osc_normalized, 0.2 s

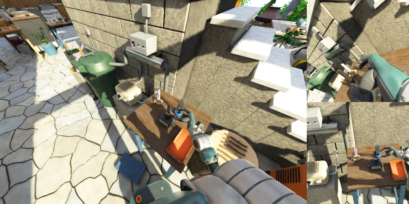R 437 -294 153, 81 52 -25, 54 -84 0, 57, tips 15 11 125, 23 82 125, 7 83 126, -10 40 66, -21 39 59. Base. Camera 124 -29 689, 63 -21 -75, -32 -95 0

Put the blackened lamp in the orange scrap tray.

[0.125, 0.088, -0.038, 0.001, -0.001, -0.027, 0.09, 0.000, 0.050, 0.000, 0.000, -0.051, 0.000, -0.006, -0.056, 0.000, 0.000, 0.000, 0.000, 0.000, 0.000, 0.000, 0.000, 0.000, 0.000]
